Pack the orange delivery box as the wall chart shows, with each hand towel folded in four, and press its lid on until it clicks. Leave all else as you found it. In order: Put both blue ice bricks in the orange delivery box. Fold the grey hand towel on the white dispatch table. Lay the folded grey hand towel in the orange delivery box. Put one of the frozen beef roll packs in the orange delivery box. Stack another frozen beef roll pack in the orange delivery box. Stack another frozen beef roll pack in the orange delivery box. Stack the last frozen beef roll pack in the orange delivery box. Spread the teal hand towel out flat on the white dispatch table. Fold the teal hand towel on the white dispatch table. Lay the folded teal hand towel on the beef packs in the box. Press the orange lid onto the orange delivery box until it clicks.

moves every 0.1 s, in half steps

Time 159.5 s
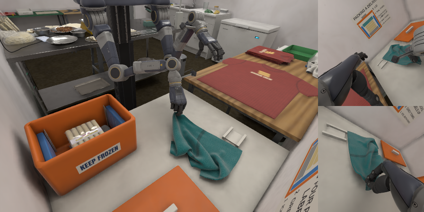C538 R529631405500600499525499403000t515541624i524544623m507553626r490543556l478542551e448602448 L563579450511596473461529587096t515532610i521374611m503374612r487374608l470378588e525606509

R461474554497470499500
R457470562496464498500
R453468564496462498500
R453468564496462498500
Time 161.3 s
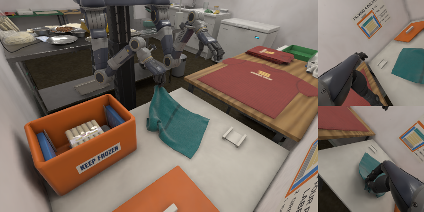C538 R505614441508599495584490446000t515541623i525544624m507553627r490543556l478542551e421618466 L563579450512596473461529588096t515532610i521374611m503374612r487374608l470378588e525606509

Lt500496504i501506505m501503502r500509504l500501501
R498498501 Lt501490508i502510508m502509507r500545507l501520514
Lt500484510i502515511m502511509r502577484l505561513
Lt499484509i502510507m502514510r503571459l508578485
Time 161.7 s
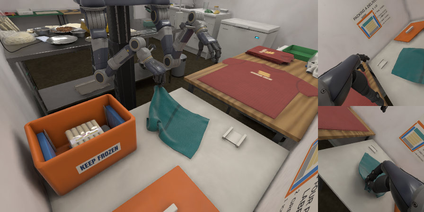C538 R505614441508599495584490446000t515541623i525544624m507553627r490543556l478542551e421618465 L563579450512596473461529587096t516520619i523385620m505383620r491437606l473421605e525606509

Lt500489505i501511506m501513507r500540454l507558458
Lr500511474l504523463
Lr501502493l500503481
Lr501500498l500500494
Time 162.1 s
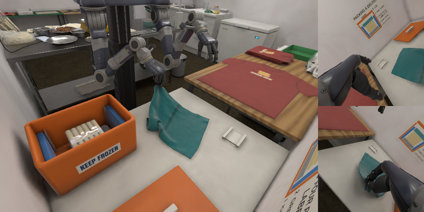C538 R505614441508599495584490446000t515541623i525544624m507553627r490543556l478542551e421618465 L563579450512596473461529587096t516512623i524394624m506394625r490460570l478461563e525606509

L499496496500502500500t499486501i500508501m500509500r501500496
L501494483503504501500t499482501i500512501m500512500
L503496467504508502500t499484501i500513500m500512500l501500499
L503500450506512501500t500486500i500511500m500512500
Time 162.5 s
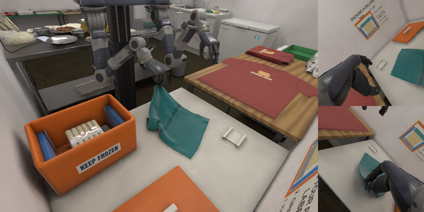C538 R505614441508599495584490446000t515541623i525544624m507553627r490543556l478542551e421618465 L564578445509596475465527590073t515495624i524408625m506406625r490460566l479461560e526604506

L506516439508516502500t500486500i500512500m500512500
L507536434509520503500t500487500i500513500m500512500
L506558436509522503500t500489500i500512500m500512500
L504578445510522501500t500498500i500511500m500512500
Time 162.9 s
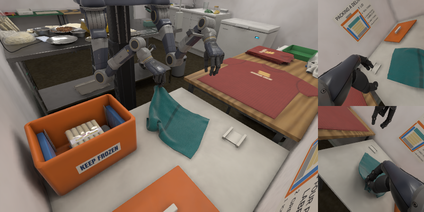C538 R505614441508599495584490446000t515541623i525544624m507553627r490543556l478542551e421618465 L565588430504598482479518596043t515480624i524423625m506422625r490460566l479461560e528601503

L505592449510522501500t500499500i500505500m500505500
L504596452510522501500t500499500i500504500m500505500
L504598452510522501500
L504598452510522501500t500497500i500503500
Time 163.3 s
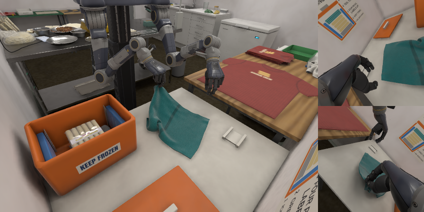C538 R505614441508599495584490446000t515541623i525544624m507553627r490543556l478542551e421618465 L566610419500600490496510599036t515479624i524428625m506428625r490460566l479461560e528601503

L504594452510522501500i500501500
L506590453509520499500t500495499i500503499m500503499
L504582459508518497500t500500501i500499500m501500500
L503566467506516498500t500501500i500499500
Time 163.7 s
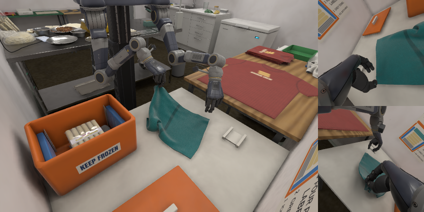C538 R505614441508599495584490446000t515541623i525544624m507553627r490543556l478542551e421618465 L568629410499600498511502599032t515476624i524430625m506429625r490460566l479461560e531596499

L499546477504512499500m500499501
L500528488502506499500
L499512496
L499502498499500498500
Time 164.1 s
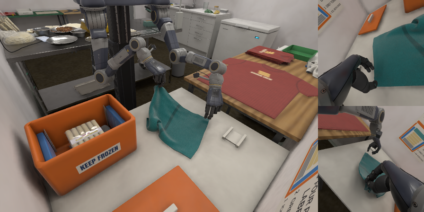C538 R505614441508599495584490446000t515541623i525544624m507553627r490543556l478542551e421618466 L568634407500600500515500599034t515478624i524429625m506429626r490460566l479461560e533593496

hold
hold
hold
L497506502500502500500
L497516502
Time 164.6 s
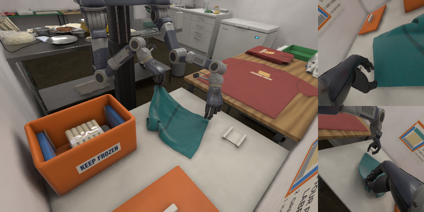C538 R505614441508599495584490446000t515541623i525544624m507553627r490543556l478542551e421618466 L568635407500600500515500599034t515478624i524429625m506429626r490460566l479461560e533593496

L497528502
L496536501500502500500
L496538501
L498530501
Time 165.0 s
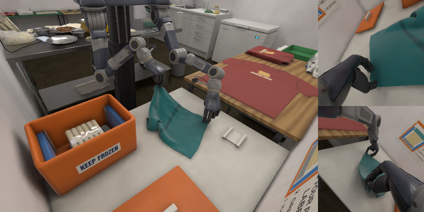C538 R505614441508599495584490446000t515541623i525544624m507553627r490543556l478542551e421618465 L567643407500600500517500599034t515478624i524429625m506429626r490460566l479461560e533593496

L497520502
L497510502
L498504504
L498504504
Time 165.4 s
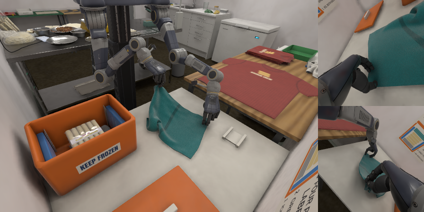C538 R505614441509599495584490446000t515541623i525544624m507553627r490543556l478542551e421618465 L567645407500600500517500599034t515478624i524429625m506429625r490460566l479461560e533593497

Lt500496500i500503500m500504500
Li500504500m500505500
Lt500496500i500504500m500505500
Lt500496500i500504500m500505500
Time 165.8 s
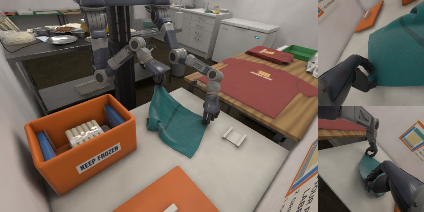C538 R505614441508599495584490446000t515541623i525544624m507553627r490543556l478542551e421618466 L567645406500600500517500599026t515475624i524433625m506434625r490460566l479461560e533593496

Li500504500m500505500
Lt500496500i500504500m500505500
Lt500496500i500504500m500505500
Lt500496500i500504500m500505500
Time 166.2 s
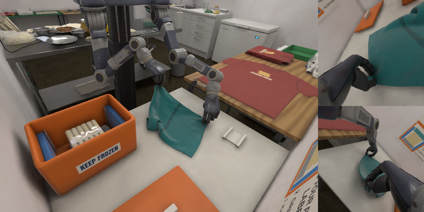C538 R505614441508599495584490446000t515541623i525544624m507553627r490543556l478542551e421618465 L567645406500600500517500599017t515471624i524438625m506440625r490460566l479461560e533593496

Lt500496500i500504500m500505500
Lt500496500i500504500m500505500
Lt500496500i500504500m500505500
Lt500496500i500504500m500505500
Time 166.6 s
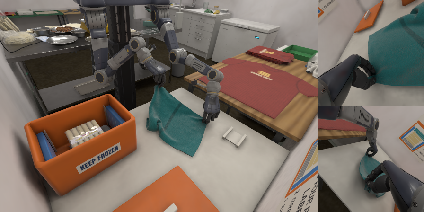C538 R505614441508599495584490446000t515541623i525544624m507553627r490543556l478542551e421618465 L567645406500600500517500599008t515467624i524442625m506446625r490460566l479461560e533593496

Lt500495500i500504500m500505500
Lt500494500i500505500m500505500
Lt500493500i500505500m500506500
Lt500498499i500506499m500504499
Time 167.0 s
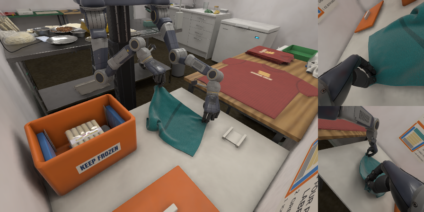C538 R504614441509599495584490446000t515541623i525544624m507553627r490543556l478542551e421618465 L567645406500600500516500599004t514467626i524446626m507449627r490460566l479461560e533593496

Li499507499m500501499
Li499506499
Lt501488498i499503499m499505498
Lt502477493i497507496m499510495r500500498l500499498
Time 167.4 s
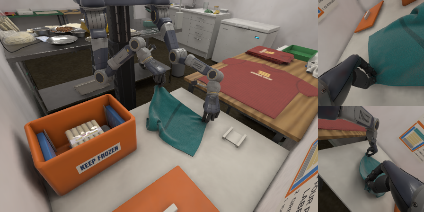C538 R504614441508599495584490446000t515541623i525544624m507553627r490543556l478542551e421618465 L567645406500600500517500599002t514467625i524449626m506449626r490460566l479461560e533593496

Lt504467487i496511494m498515492r500500497l501500497
Lt505465484i496514493m498517490l501500497
Lm497516491r500500497l501500497
Lr500500497
